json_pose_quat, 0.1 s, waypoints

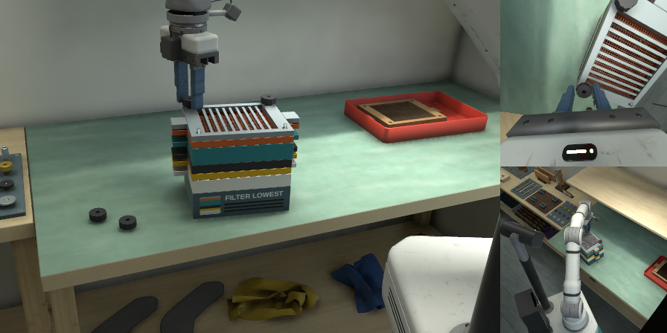R 382 536 974, -1 0 -100, -76 -65 1, 35. Camera -539 426 1302, 90 0 -45, 1 -100 3
{"arm": {"position": [0.382, 0.536, 0.974], "rotation": [0.002, 0.908, -0.420, -0.002], "gripper": 0.035}}

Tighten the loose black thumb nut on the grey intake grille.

{"arm": {"rotation": [-0.001, 0.997, -0.073, -0.003]}}
